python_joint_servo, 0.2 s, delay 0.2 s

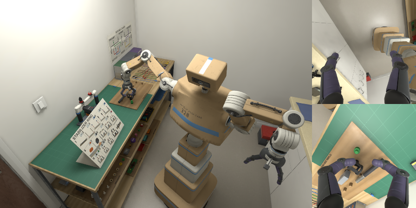R joints 38 119 -79 87 -52 25 95, 70 -703 114, 1 1 -100, 90 -44 0, 36, tips 0 -27 130, 0 26 131. L joints 143 -13 81 114 84 55 -109, 222 454 385, 0 0 -100, 0 -100 0, 126, tips 0 75 146, 0 -74 147. Torso joints 525. Base. Camera 886 400 1164, -56 -52 -65, -68 73 1
right.servo_j([0.660, 2.070, -1.387, 1.516, -0.906, 0.437, 1.665])
right.gripper.move(0.036)
right.move_thumb(0.000, -0.027, 0.130)
right.move_index(0.000, 0.026, 0.131)
left.servo_j([2.496, -0.231, 1.409, 1.996, 1.463, 0.954, -1.898])
left.gripper.move(0.126)
left.move_thumb(0.000, 0.075, 0.146)
left.move_index(0.000, -0.074, 0.147)
torso.move(0.525)
base.move(0.000, 0.000, 0.000)

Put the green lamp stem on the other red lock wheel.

right.servo_j([0.753, 2.023, -1.663, 1.527, -0.702, 0.362, 1.613])
right.move_index(0.000, 0.026, 0.130)
left.servo_j([2.496, -0.231, 1.409, 1.996, 1.463, 0.952, -1.898])
